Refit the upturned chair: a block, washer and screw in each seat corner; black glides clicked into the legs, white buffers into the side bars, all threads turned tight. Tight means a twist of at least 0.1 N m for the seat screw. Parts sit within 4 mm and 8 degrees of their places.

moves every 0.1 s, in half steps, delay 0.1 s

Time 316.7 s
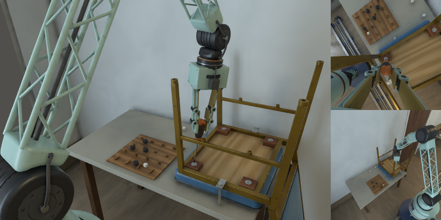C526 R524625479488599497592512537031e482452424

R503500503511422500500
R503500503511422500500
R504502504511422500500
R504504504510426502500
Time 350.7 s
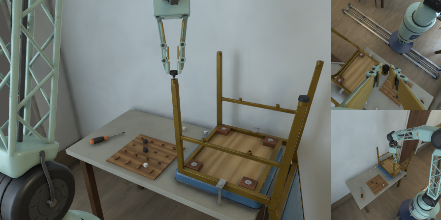C526 R500565476498597476400500507025e448434403

R502508520
R501508513
R500508506
R500508503
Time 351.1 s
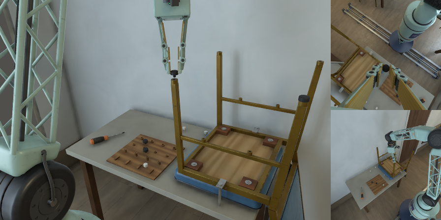C526 R501566480498597475400500507025e449436407

R501508501
R500508500
R500506500
R500506500
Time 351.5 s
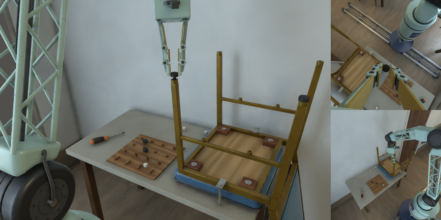C526 R501568481498597476400500507025e450436408

R500506500
hold
R500502500
hold
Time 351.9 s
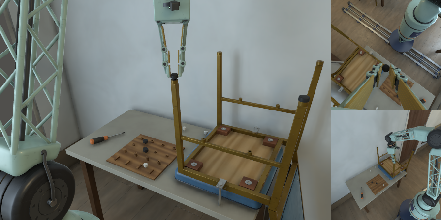C526 R501569481498597476400500507025e450436408

hold
R500506500
R500510500
R500512500
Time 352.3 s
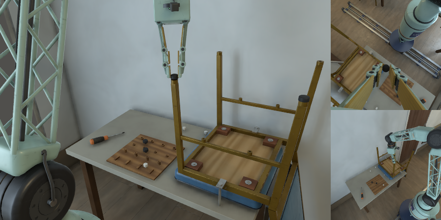C526 R501570480498597476400500507025e450436408

R500512500
R500516497
R500520497
hold
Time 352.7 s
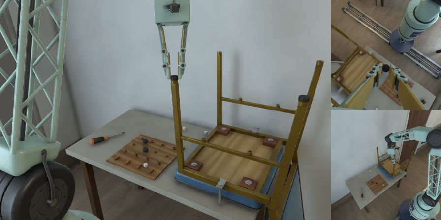C526 R501571480499597476400500507025e450436409

hold
R500522497
R500524497
R500528497
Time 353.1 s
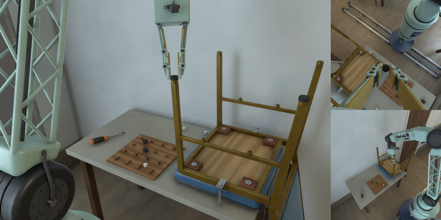C526 R501571480499597476400500507025e450436409

R500530497
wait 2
R501516499
R500504500
R500500500
R500498500
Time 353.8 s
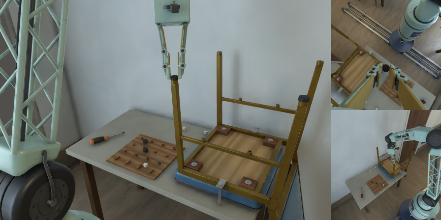C526 R501571480498597476400500507025e450437409

hold
hold
R500498500500500500513
hold
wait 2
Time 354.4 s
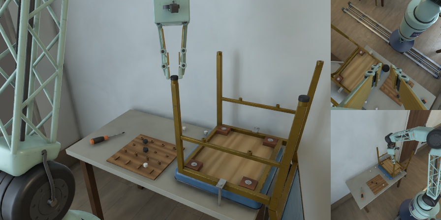C526 R501571480499597476400500507038e450436409

hold
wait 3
R500482500
R500466503500498500500
R491464517501494501500
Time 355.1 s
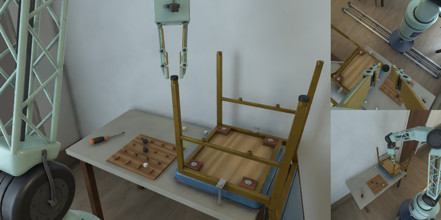C526 R501570481499597476400500507038e450436408

R480478537504490504500
R468502562504484507500
R459526579507478507500
R454552586507476507500
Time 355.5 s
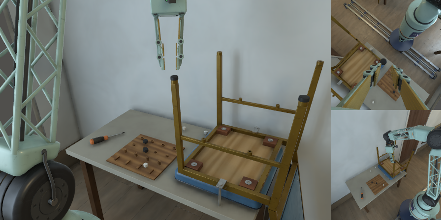C526 R497565488498598478400498499038e449437410

R454568577508478506500
R460588569507482505500
R461602558506486503500
R464608552506488500500
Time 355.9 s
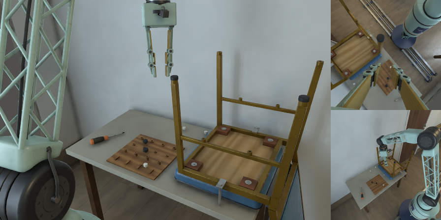C526 R487579505498598480402494482038e449442425

R466610548504488499500
R467612544504490499500
R469614543504490499500
R470612538503490497500
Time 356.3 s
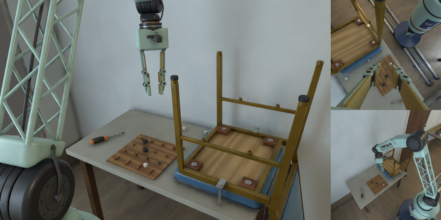C526 R480603516500598480404495473038e449451442

R470614538503490497500
R470616536503492497500
R472616534503492497500
R470616536503492497500
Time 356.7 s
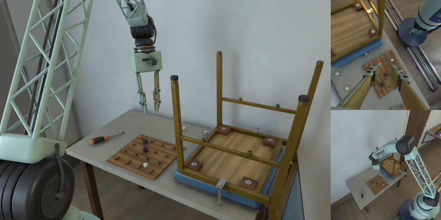C526 R473628524503598479406496467038e448464459

R472616534503492497500
R472618534503492497500
R473618533502492496500
R473612530502492496500
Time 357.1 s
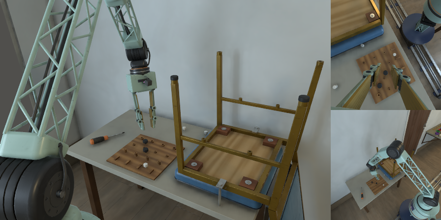C526 R467650531506597478408497462038e446480477

R475604529503492497500
R482580522503494497500
R488552514
R496524504
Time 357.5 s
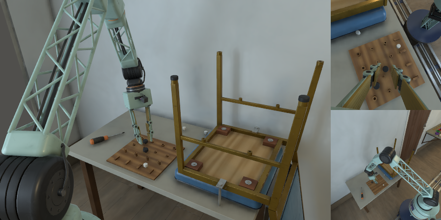C526 R462673538510597477410499456038e442496491

hold
hold
hold
R500514500
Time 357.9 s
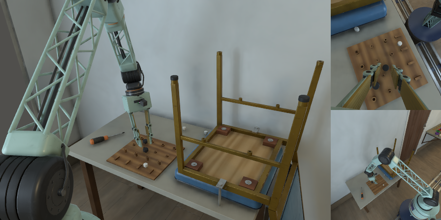C526 R461678539511597478410500456038e442498492

R499528501
R500536503
R500532500
R500524500
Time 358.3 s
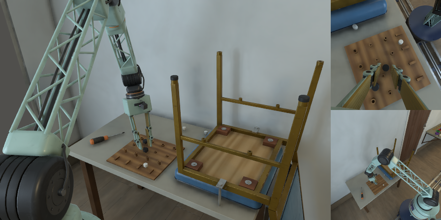C526 R461683539511597478410500456038e442501494

R500514500
hold
hold
hold
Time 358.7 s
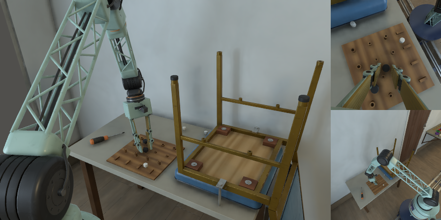C526 R461686539511597478410500456038e442504496

hold
R500500500500500500462
hold
hold
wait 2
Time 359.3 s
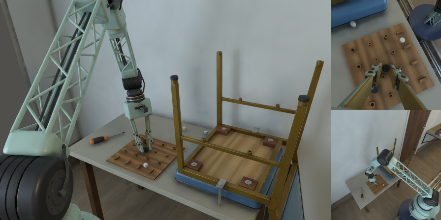C526 R461686539511597478410500456026e442504496

hold
hold
hold
R500482500
R504462499
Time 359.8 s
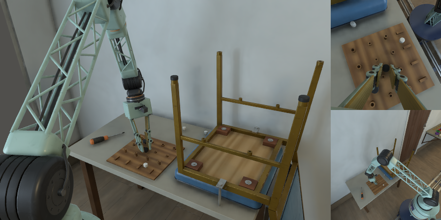C526 R461686539511597478410500456025e442504496

R524442491500498500500
R549434485500494503500
R579432479501492504500
R600436473500492503500
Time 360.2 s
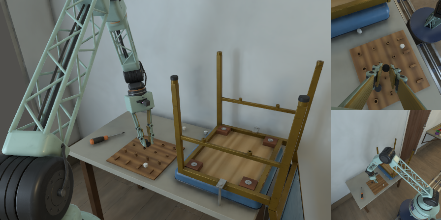C526 R466675537511597480411500454025e445495489

R607438469500492503500
R606438470501490501500
R606436473500486500500
R607434475500484500500
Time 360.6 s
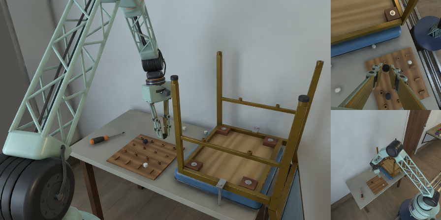C526 R488661531508598483415498448025e460484477

R604432477500482500500
R604430480501478499500
R603428481500476497500
R604426483500476497500
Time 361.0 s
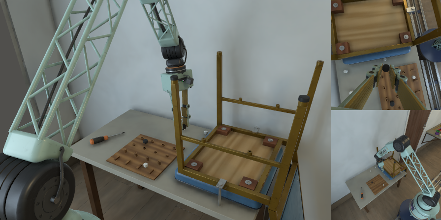C526 R512646526508599486423497436025e471476465

R604424486501474499500
R601426486501472499500
R600424487501470499500
R599424490500470497500
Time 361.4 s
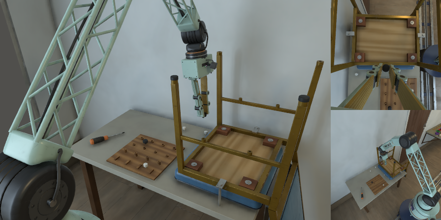C526 R534629522510599489437498422025e479470454

R599422490500470497500
R601422491500468497500
R601420491502466496500
R599422493502466496500
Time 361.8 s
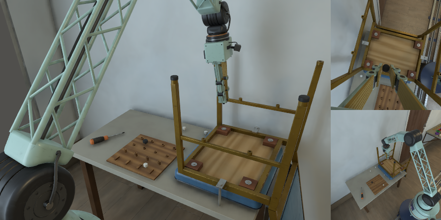C526 R556612520512599493458498409025e486467445

R598422491502466496500
R599424493502466496500
R602426493500468494500
R605428493500468494500
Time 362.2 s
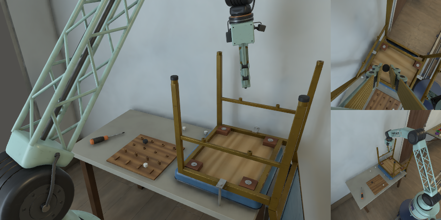C526 R578595518514599498483500402025e493466438

R606432492500466494500
R608434490502466493500
R611438490502468493500
R614442490502468493500
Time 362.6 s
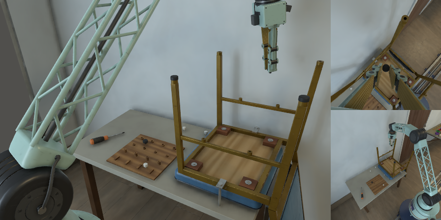C526 R601579515515599502508500400025e503470435

R616450491502470490500
R621460489502470490500
R619472488502472490500
R614486488503476492500
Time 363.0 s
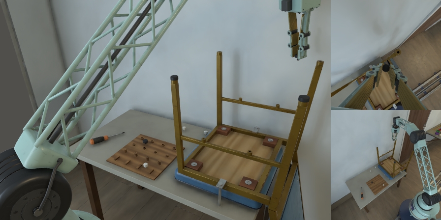C526 R626567512518598506532500405025e518481434

R587496491503484492500
R557504494503492492500
R527504500
hold
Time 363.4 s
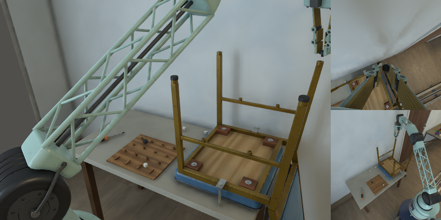C526 R645565509520597511544501410025e531494434

hold
hold
hold
hold
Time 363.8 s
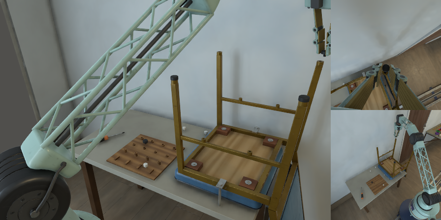C526 R646565510522597511544500410025e530493434

R493504495
R485506492
R481504491
R482506492500498500500
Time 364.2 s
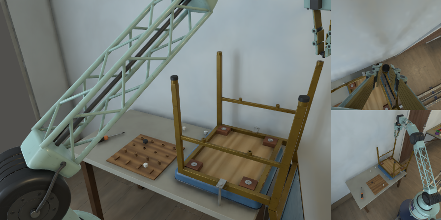C526 R644566509522597511544500410025e529491432

R489508494
R494510497
R499510499
R500508500
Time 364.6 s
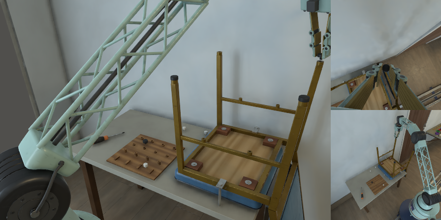C526 R642567507522597511545500411025e526486431

R500506500
R500506500
R500506500
R500506500
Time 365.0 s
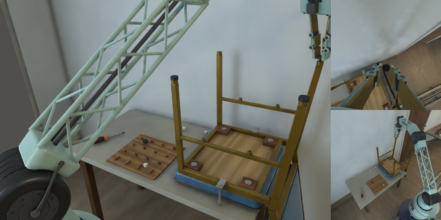C526 R642569507522597511545500411025e526487431

hold
hold
hold
R500506500
R500512500
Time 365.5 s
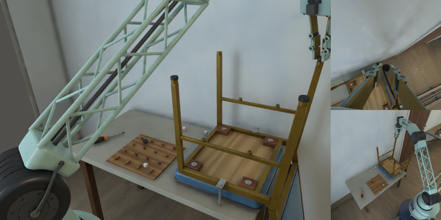C526 R642570507522597511545500411025e526487431

R500514500
R501512501
R503516503
R503520503
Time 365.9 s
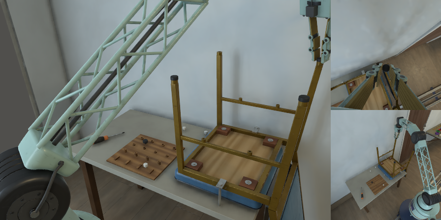C526 R641571507522597511545500411025e526486431

R504522502
hold
hold
R501512501
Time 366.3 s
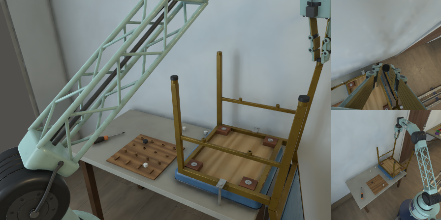C526 R642571507522597511545500411025e526486431

R501504501
R501502501
R500500500
hold
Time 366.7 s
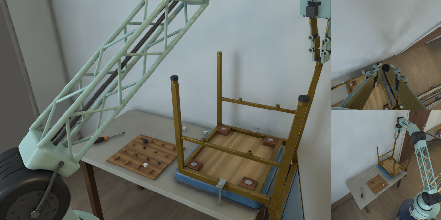C526 R642571507522597511545500411025e526487431

hold
R500498500500500500513
hold
hold
hold
